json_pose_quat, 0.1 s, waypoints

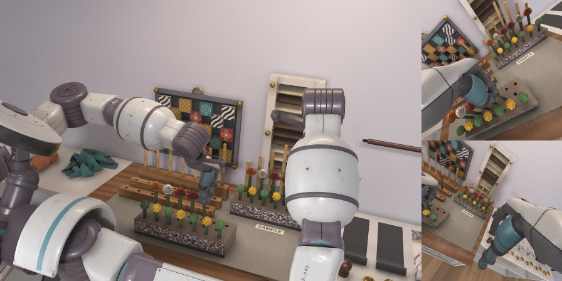R 488 -627 370, 0 0 -100, 100 0 0, 119, tips 21 -14 152, 30 130 154, 6 130 155. L 587 -313 180, -4 6 -100, -100 1 4, 0, tips 22 -47 153, 33 -61 154, 9 -69 154. Base. Camera -540 -725 860, 87 31 -38, 36 -93 5
{"right": {"position": [0.488, -0.627, 0.370], "rotation": [0.000, -0.707, -0.707, 0.000], "gripper": 0.119, "thumb": [0.021, -0.014, 0.152], "index": [0.030, 0.130, 0.154], "middle": [0.006, 0.130, 0.155]}, "left": {"position": [0.587, -0.313, 0.180], "rotation": [0.006, -0.703, 0.710, 0.035], "gripper": 0.000, "thumb": [0.022, -0.047, 0.153], "index": [0.033, -0.061, 0.154], "middle": [0.009, -0.069, 0.154]}, "base": [0.000, 0.000, 0.000]}

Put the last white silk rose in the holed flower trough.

{"left": {"position": [0.589, -0.317, 0.150], "rotation": [0.007, -0.704, 0.710, 0.031], "gripper": 0.001, "thumb": [0.022, -0.053, 0.151], "index": [0.033, -0.060, 0.153], "middle": [0.008, -0.065, 0.152]}, "base": [0.000, -0.001, 0.000]}
